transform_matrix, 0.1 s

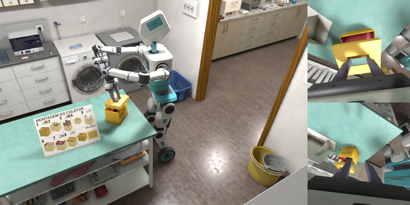R 497 -59 260, -16 66 -73, -88 -42 -20, 50. L 475 274 212, -17 20 -96, -65 -76 -4, 61. Base. Camera 687 1789 1348, -26 -75 -61, -95 32 1
right matrix: 0.440 -0.885 -0.156 0.497 -0.617 -0.424 0.663 -0.059 -0.652 -0.195 -0.732 0.260; gripper: 0.050
left matrix: 0.738 -0.652 -0.175 0.475 -0.620 -0.757 0.204 0.274 -0.265 -0.042 -0.963 0.212; gripper: 0.061
base: 0.000 0.000 0.000

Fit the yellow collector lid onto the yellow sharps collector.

right matrix: 0.440 -0.884 -0.156 0.497 -0.617 -0.424 0.663 -0.058 -0.653 -0.195 -0.732 0.260
left matrix: 0.767 -0.618 -0.175 0.483 -0.584 -0.784 0.211 0.260 -0.268 -0.060 -0.962 0.208; gripper: 0.070
